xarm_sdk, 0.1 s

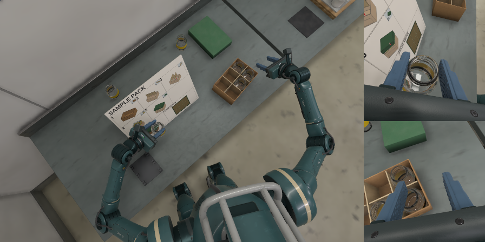R 585 -480 170, 75 14 -65, 21 -98 2, 55. L 465 111 207, 35 -75 -56, -90 -43 1, 44. Base. Camera 264 81 1121, 20 -8 -98, -37 -93 0
right.set_servo_cartesian([585.0, -480.0, 170.0, 177.9, -49.3, 13.5])
right.set_gripper_position(421)
left.set_servo_cartesian([465.2, 111.0, 207.0, 179.2, -55.8, -63.7])
left.set_gripper_position(338)
base.move(0.0, 0.0, 0.0)

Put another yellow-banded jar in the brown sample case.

right.set_servo_cartesian([584.9, -480.0, 170.2, 177.9, -49.3, 13.5])
left.set_servo_cartesian([465.0, 111.2, 207.5, 179.2, -55.9, -63.7])
left.set_gripper_position(261)
base.move(-2.8, 5.7, -6.0)
